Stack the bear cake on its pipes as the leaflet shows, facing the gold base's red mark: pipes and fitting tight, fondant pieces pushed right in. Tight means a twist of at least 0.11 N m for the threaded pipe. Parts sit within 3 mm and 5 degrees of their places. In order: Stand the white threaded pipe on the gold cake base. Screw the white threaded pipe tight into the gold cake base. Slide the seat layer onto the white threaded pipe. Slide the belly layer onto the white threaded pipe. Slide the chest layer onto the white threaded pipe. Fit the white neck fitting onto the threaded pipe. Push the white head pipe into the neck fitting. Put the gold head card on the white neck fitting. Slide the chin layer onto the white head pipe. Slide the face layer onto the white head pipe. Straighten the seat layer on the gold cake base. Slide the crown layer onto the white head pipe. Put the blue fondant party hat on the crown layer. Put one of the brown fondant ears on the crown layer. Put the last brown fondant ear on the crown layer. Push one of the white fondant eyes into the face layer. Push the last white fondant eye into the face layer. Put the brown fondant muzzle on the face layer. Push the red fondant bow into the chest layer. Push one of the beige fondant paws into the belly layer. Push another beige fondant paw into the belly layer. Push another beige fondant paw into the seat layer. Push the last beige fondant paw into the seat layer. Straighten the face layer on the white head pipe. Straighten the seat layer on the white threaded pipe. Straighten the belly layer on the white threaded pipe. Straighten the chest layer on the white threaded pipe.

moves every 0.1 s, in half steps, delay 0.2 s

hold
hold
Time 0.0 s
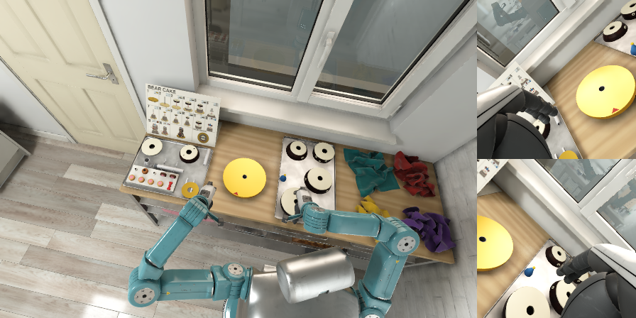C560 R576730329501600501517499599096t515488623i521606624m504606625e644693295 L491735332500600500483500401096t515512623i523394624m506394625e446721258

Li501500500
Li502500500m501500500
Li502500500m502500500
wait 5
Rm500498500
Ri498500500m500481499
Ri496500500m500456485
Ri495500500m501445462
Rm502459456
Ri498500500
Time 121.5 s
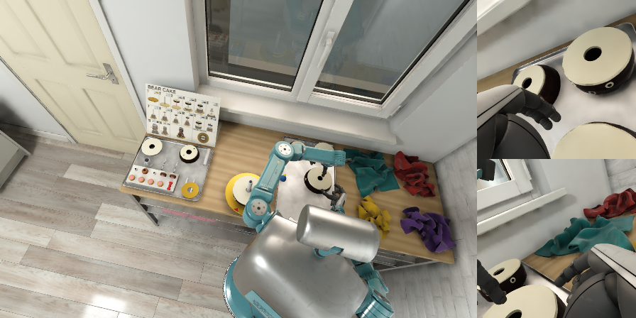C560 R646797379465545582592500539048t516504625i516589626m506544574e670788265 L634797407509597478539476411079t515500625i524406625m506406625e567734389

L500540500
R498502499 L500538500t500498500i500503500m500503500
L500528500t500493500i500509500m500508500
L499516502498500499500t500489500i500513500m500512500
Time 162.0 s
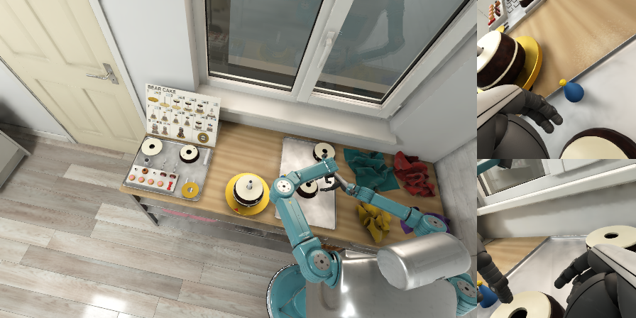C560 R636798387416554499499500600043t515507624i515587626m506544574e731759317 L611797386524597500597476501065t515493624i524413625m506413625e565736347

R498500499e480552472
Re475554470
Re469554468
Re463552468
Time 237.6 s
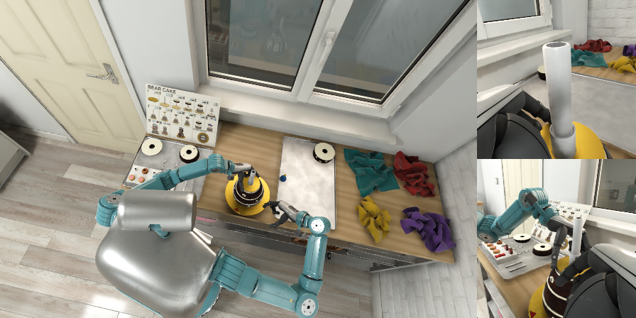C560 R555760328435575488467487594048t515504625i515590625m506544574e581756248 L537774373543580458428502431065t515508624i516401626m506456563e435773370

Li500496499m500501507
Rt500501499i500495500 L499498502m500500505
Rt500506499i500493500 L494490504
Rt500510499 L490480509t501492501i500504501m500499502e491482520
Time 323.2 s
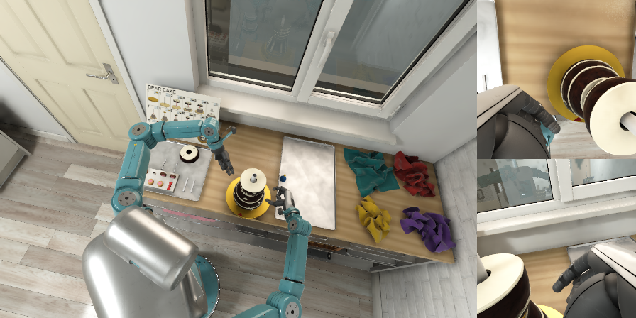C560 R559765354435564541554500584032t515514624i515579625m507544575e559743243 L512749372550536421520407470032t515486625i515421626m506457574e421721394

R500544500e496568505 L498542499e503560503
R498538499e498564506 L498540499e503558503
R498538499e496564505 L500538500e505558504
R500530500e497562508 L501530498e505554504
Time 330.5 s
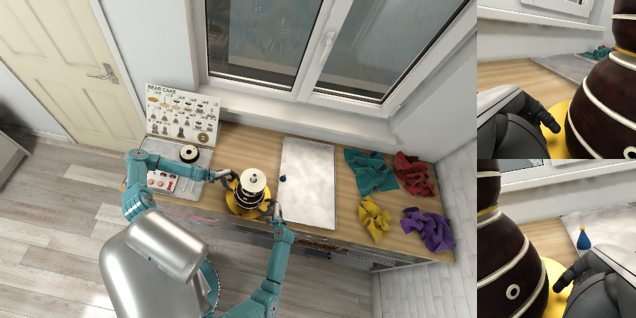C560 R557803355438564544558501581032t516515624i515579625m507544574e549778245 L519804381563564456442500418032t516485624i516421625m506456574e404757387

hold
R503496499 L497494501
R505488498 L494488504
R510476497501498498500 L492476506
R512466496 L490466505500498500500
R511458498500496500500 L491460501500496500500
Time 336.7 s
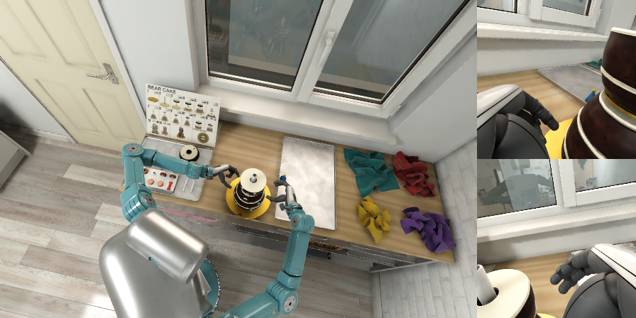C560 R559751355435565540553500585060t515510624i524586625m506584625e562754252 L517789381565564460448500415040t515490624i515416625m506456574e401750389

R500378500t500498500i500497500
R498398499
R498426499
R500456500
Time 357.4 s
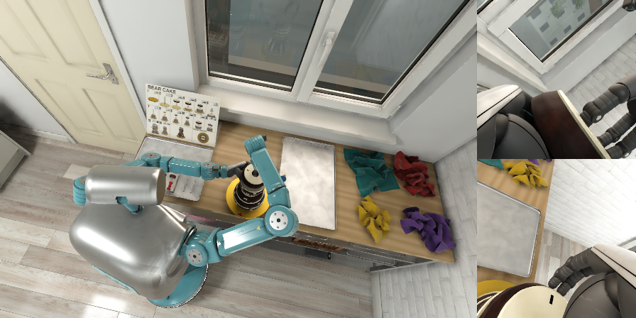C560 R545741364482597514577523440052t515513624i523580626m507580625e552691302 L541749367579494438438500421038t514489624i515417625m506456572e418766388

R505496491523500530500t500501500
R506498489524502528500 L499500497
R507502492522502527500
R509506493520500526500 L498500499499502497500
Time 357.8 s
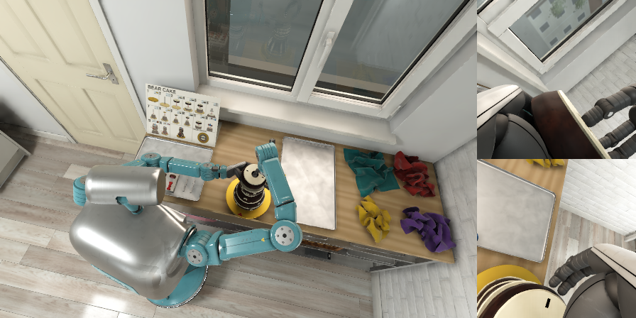C560 R546740362464589528571545446054t515513624i523581626m506581625e557697292 L540749367579494438438500421038t514489624i515417625m506456572e418766388

R509508493520500526500
R509510493520502526500
R506510494518502526500 L501498498498500499500
R503510497515500522500
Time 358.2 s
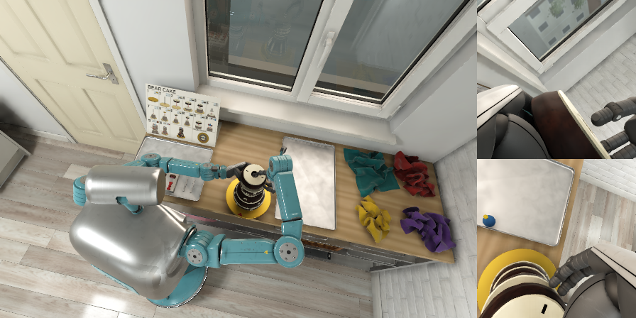C560 R547740361448575542559567454053t515513624i523581626m506581625e560706283 L540749366578492438438501422038t514489624i515417625m506456572e418767388

R497508501512500515500 L497500501498500499500
R494504506507500509500 L494500504499500497500
R488500509 L490500509
R489500507 L485498512499500502500
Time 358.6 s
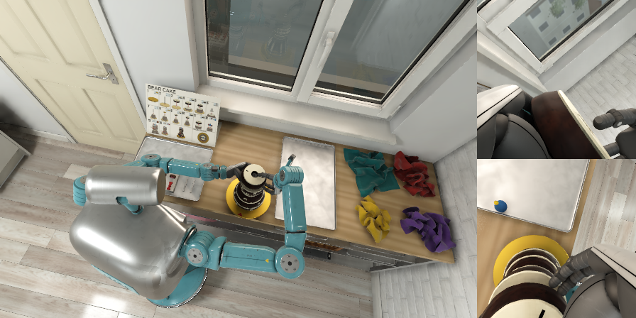C560 R547742361438560550547580462053t515513624i523581626m506581625e561712276 L540749366578491438438500422038t514489624i515417625m506456572e417768387

R494500504 L485496512502500505500
L486498510504500506500
R500498500 L488500510506500506500
R500498500499500497500 L488498509506502506500
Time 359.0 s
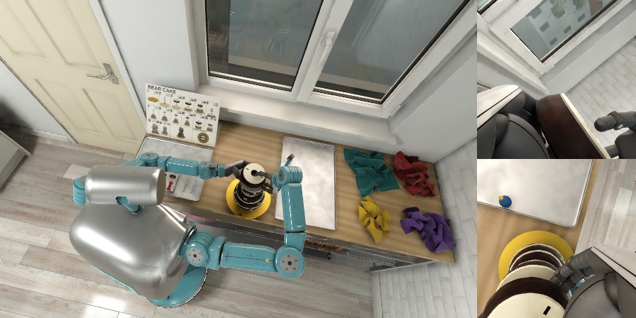C560 R545742362436558551546581464053t515513624i523581626m506581625e561712277 L537748368578492438438500422038t514489624i515417625m506456572e415767390

R497498501 L487496512509502510500
R497500501499500497500 L483496513512500515500
L477496517517500523500
R500500500499500497500 L474496518522500529500
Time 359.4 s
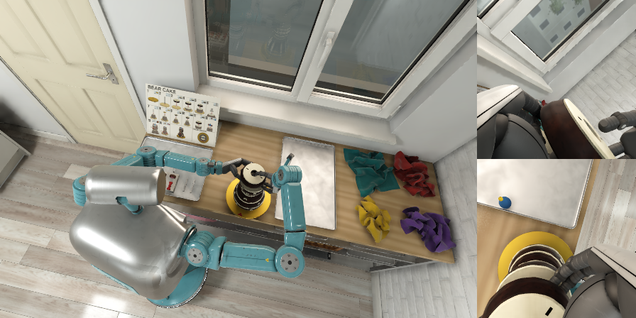C560 R545741362437559550546581463054t515513624i523581626m506581625e561712277 L535748371578499437437500422038t515489624i515417625m506456572e412761395

R500502500497500497500i501500499 L481498517525500530500
R500506500 L491502507527500531500
R500510500 L497506503525500532500
R500512500t500497500i500503500m500503500 L500506500523500531500
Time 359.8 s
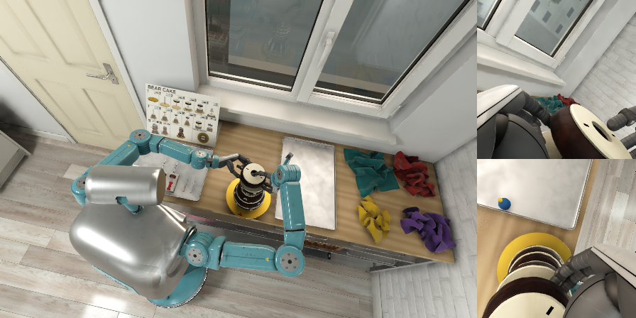C560 R545742363438561550548579462054t515513624i524581625m506581625e561711278 L530749374576523439437500422038t515489624i515417625m506456572e409741405

R501508498499500497500 L499504502519500524500t500501500i500499500m500500501
R503504497i500503500 L496502505515500516500t500503500i500497500m500500502
R506502496 L491502507507500509500t500504500i500496500
R509500493 L491500507t501504500i500496500m500500502
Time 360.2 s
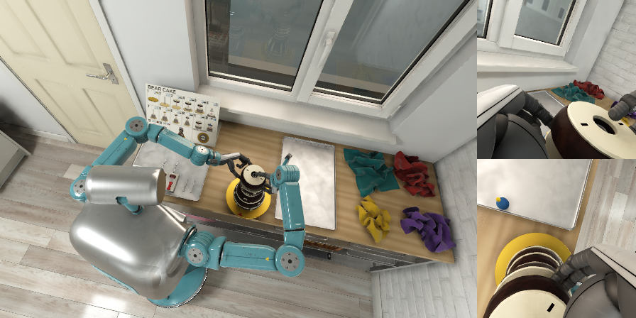C560 R545744362439562549549579462058t515511624i524584625m506583625e561712278 L529751375568548445437500422038t515489624i515417625m506456572e412720404

R509498493i499499501 L491500507
R508498494 L491500507
R508498494 L489500507e490490503
R506498494i500499500 L492500506e493490502
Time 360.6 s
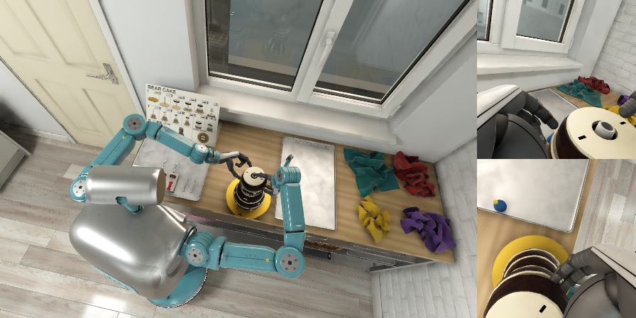C560 R547744361439562549549578461060t515510624i524585625m506585626e561713277 L527752377566553447438500422045t515494624i515412625m506456574e411716404

R504498495e498494495 L495500502e496494501
R503498497 L497500501e497500501
Le497500501
hold
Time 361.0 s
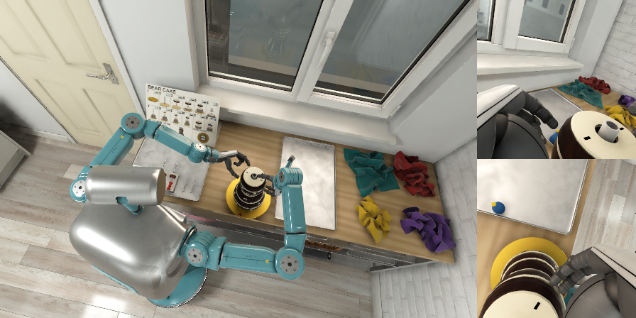C560 R548744360439562549549578461060t515510624i524584626m506584625e561713276 L525752378566553447437500422045t515494624i515412625m506456574e410714404

hold
hold
R497500501500504500500 L504500501500504500500
R494502500500508500500 L508500501500508500500
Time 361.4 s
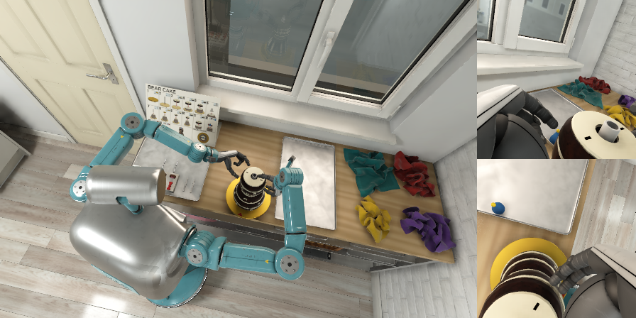C560 R548743360439562549549578461060t515510624i524584626m506584625e561713276 L525752378566553447437500422045t515494624i515412625m506456574e410714405

R491502501500508500500 L511500500500508500500
R493500502500508500500 L512502496500506500500
R493500502 L508500494500504500500
R495500502500500500500 L505500493500500500500
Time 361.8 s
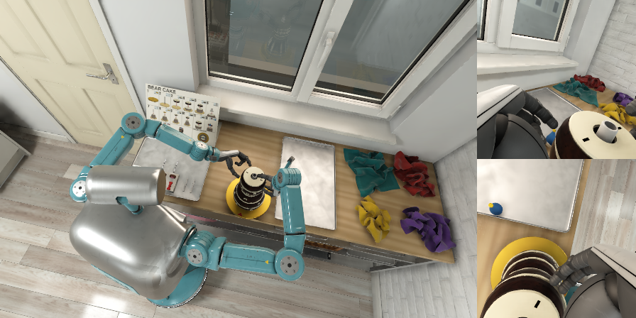C560 R547744360442562552547578459060t515510624i524584626m506584625e561713275 L527752378564553444434500425045t515494624i515412625m506456575e411713404

R497500503499494502500 L503500492500496500500
R501500504499490502500 L501500492500492500500i500501500
R502500505502490501500 L499500491500490500500
R502500507502490501500 L496500492500488500500
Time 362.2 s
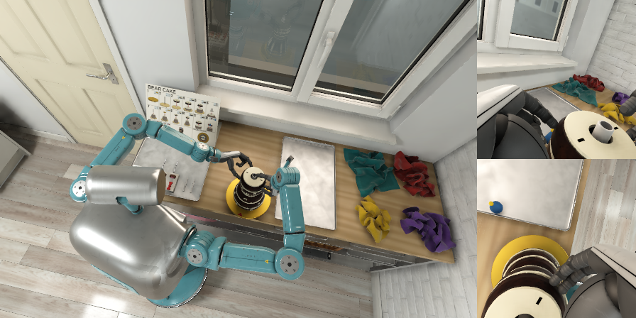C560 R546744361440562551547578459060t515510624i524584626m506584625e561712276 L528752376564553444435500424045t515494624i515412625m506456575e412713403

R502500505500490500500 L498500493500490500500i500502501
R502500505500490500500 L498500495500492500500
R504500501 L494500500t500499500
R506502496 L490502503i501503500
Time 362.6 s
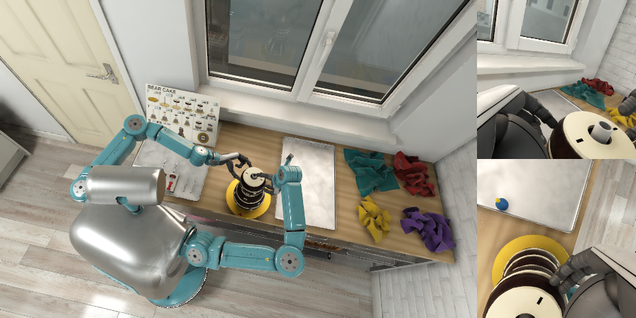C560 R547744361437562546550578463060t515510624i524584626m506585625e561712278 L528751376569553450441500419046t516495624i515411625m506456575e412716404

R506502494 L492502506t500496500m500500499
R506500494 L494500506t499500501i500500499m500501500
L496500505i500499500
Lt500501500
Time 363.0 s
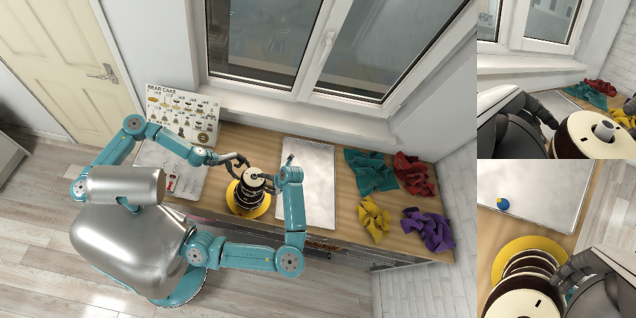C560 R548744361436562545550579464060t515510624i524584626m506584625e561712277 L526752376569553451442500419043t516493624i516414625m506456574e411717404

hold
Lm500499500
hold
Le496530505
Le495564509
Le494582506
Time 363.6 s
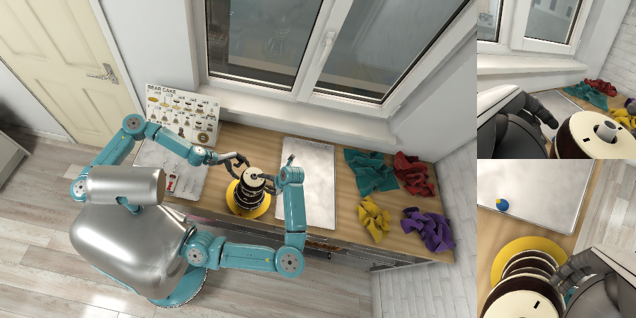C560 R548744360436562546550579464060t515510624i524584626m506584625e561712277 L526752377569553451442500419044t515493624i515413626m506456574e410717405

Le498584499
Le501586492
Le505588485
Le508586477
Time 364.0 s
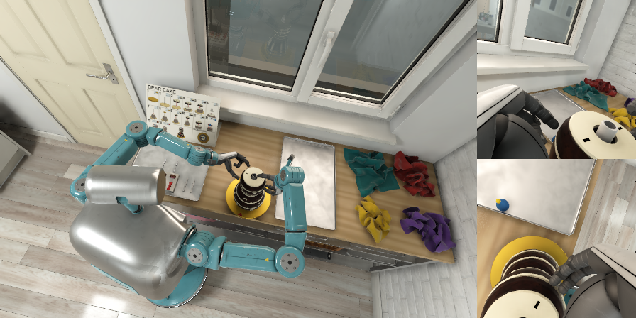C560 R548744360436562546550579464060t515510624i524584626m506584625e561712277 L526752377569553451442500419044t515493624i515413626m506456574e410732405

Le513584469
Le516582461
Le519578454
Le518562455
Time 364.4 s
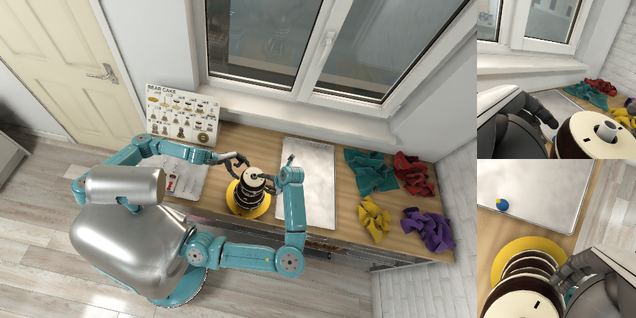C560 R548744360436562545550579464060t515510624i524584626m506584625e561712277 L525752377569553450442500419044t515493624i515413626m506456574e411750401

L500500500
hold
hold
R502500501 L500498500
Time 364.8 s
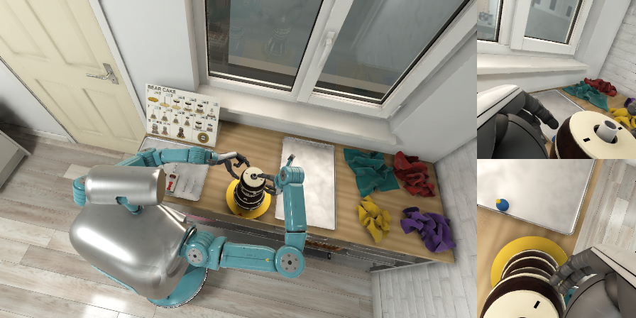C560 R548744360436562545550579464060t515510624i524584626m506584625e561712277 L525752377569553450442500419044t515493624i515413626m506456574e415762393

R505494498 L495492502
R510486497501496496500t500503500i500498500m500497500 L487484506e491490514
R521478507503484491500t500504500i500496500m500495500 L468474508503502499500e477486522
R533476520504472482500t500504500i500496500 L449466507504504499500e465484528
R539486533507460475500i500499500m500499500 L432462505504508501500
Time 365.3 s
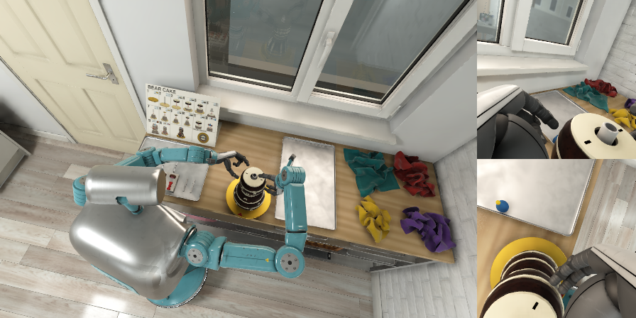C560 R550742360436563544553578466057t515511624i524583626m506583625e561711278 L523749377569553450441500419044t515493624i515413626m506456574e412761396

R542502543508452471500t500507499i500497499m500497499 L422464504506510502500
R544518550510446467500t500501500i500499500m500499500 L421466501506510502500
R547532553511442464500i500499500 L430470500506510502500
R546546555512440462500m500501500e497494537 L451480500
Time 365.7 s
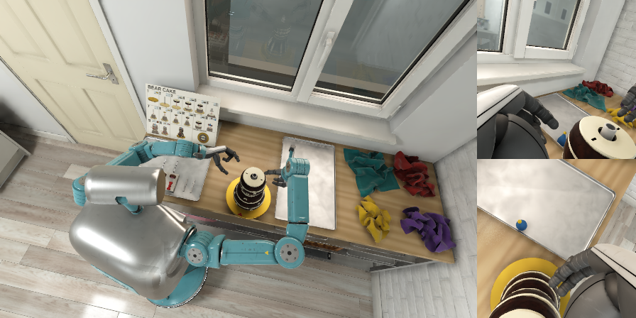C560 R557740366437571530571569485050t515515624i524580625m506580625e560707285 L510742378567555449438503422044t515493624i515413626m506456574e404759401

R546558555512440462500e500504536 L474490501502504501500
R547568553512440462500e502514530 L489494500
R547580553511440464500
R545592552511442464500 L500500500
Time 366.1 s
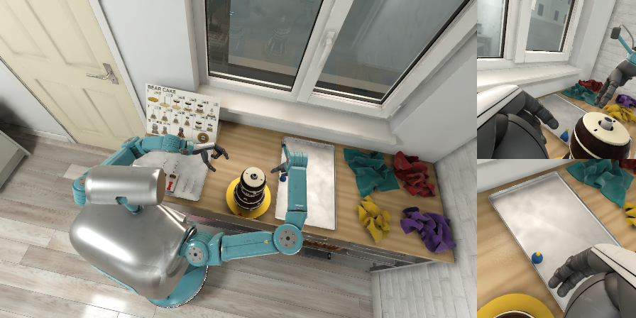C560 R567749377449586510584547525050t515515624i524579625m506579625e560707293 L499738378564557448434505425044t515493624i515413626m506456574e397757404

R544602550511442464500
R543606547513444464500
R538606543511448468500
R533608537510454472500e499544533
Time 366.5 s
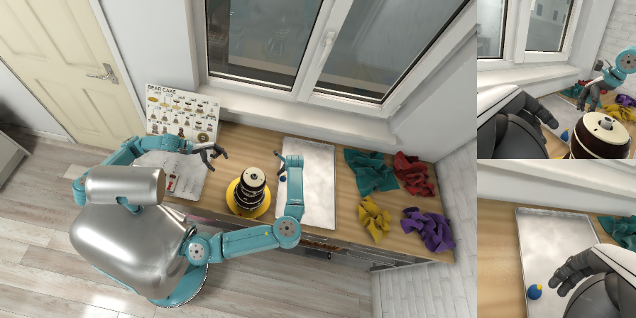C560 R578769387472596498574523563050t515515624i524579625m506579625e561713300 L499738378564557448434505425044t515493624i515413626m506456574e397757404

R530604534509460474500e495542537
R524582523507470481500
R514556514504480489500
R506528506
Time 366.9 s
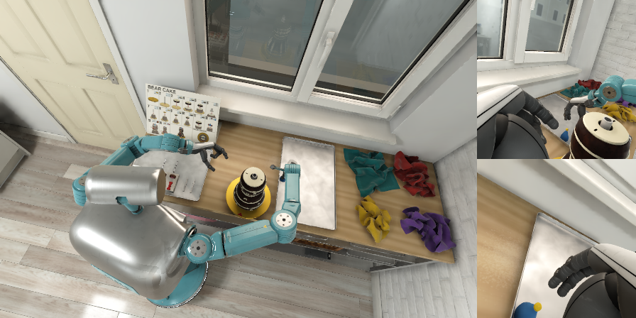C560 R587793397496600499547503588050t515515624i524579625m506579625e560724309 L499738378563557448434505425044t515493624i515413626m506456574e397757404

R501508503503498497500
hold
hold
R500508500
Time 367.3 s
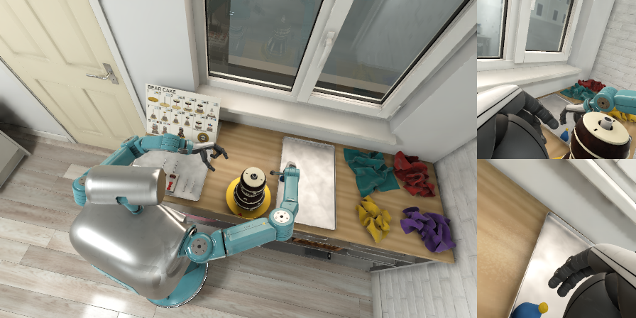C560 R588798398500600500542500591050t515515624i524579625m506579625e560727310 L499738378563557448434505425044t515493624i515413626m506456574e397757404

R500518500
R499534502
R499544502
R498546499
